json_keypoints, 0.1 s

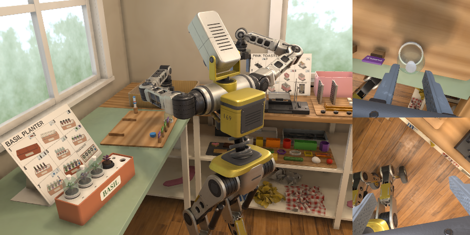R 281 -350 1116, 0 0 -100, 0 -100 0, 110. L 532 -9 936, 0 0 -100, 67 -74 0, 36. Base. Camera -924 927 1583, 76 -52 -39, -58 -81 -6
{"right": {"points": [280.9, -350.1, 1236.4, 281.0, -284.9, 1116.5, 281.0, -414.9, 1116.3]}, "left": {"points": [532.0, -9.2, 1056.1, 551.4, -30.0, 936.1, 513.6, 11.8, 936.0]}, "base": [0.0, 0.0, 0.000]}

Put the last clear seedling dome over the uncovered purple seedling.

{"left": {"points": [532.5, -8.2, 1045.5, 551.2, -30.1, 925.7, 513.8, 12.0, 925.4]}}
